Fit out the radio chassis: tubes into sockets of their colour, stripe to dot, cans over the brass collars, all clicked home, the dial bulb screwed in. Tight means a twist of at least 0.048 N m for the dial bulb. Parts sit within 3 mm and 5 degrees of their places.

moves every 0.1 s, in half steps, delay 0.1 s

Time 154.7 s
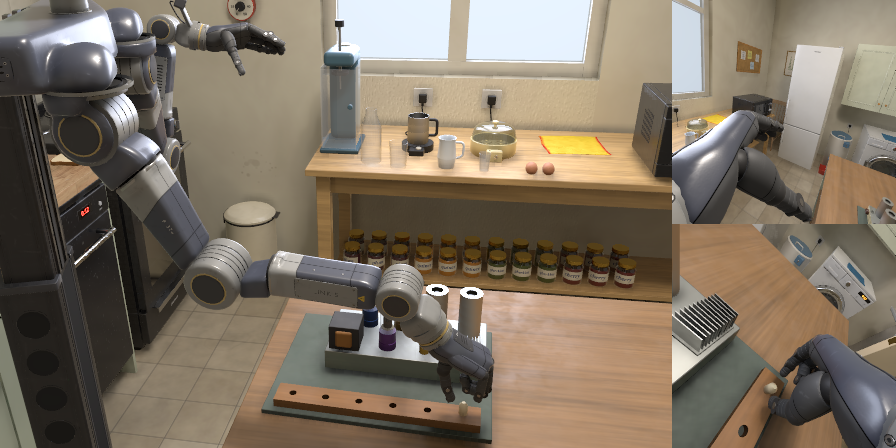C525 R552682470500600501600500494016t515525625i515568625m506544575r490540566l479539559e450631488 L458571630567555450427538443096t515512623i521394624m504394625r487393622l472396602e389630638

R498520500t500506500i500495500
R496510500t500505500i500495500
Rt500505500i500495500
Rt500501499i500495500
Rt500503499i500498499
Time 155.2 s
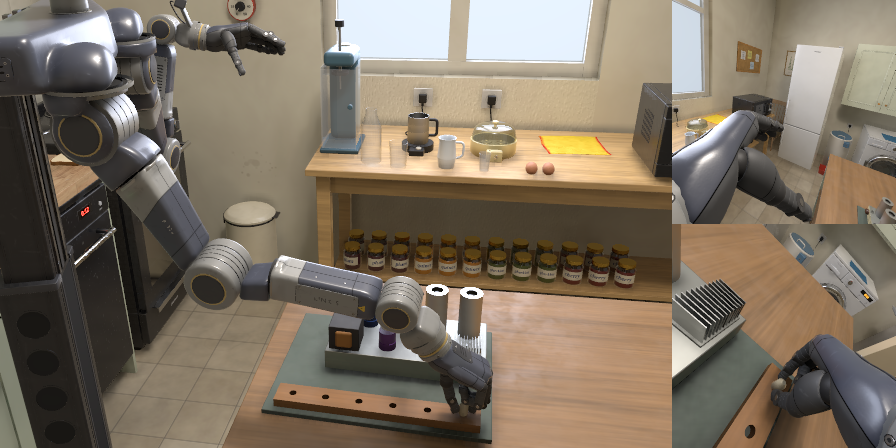C525 R552687470500600500600500494004t515534625i515561626m506544574r490540566l479539559e450631487 L458571630567555450427538443096t515512623i521394624m504394625r487393622l472396602e389630638

Rt501508498i501494498m500500498r500500499l500500499
Rt501513496i501490496m500500497r500500497l500500497
R498500500t501513496i502489497l501500497
Ri502489496m500500497r500500497
Rm500500497r500500497l501501497
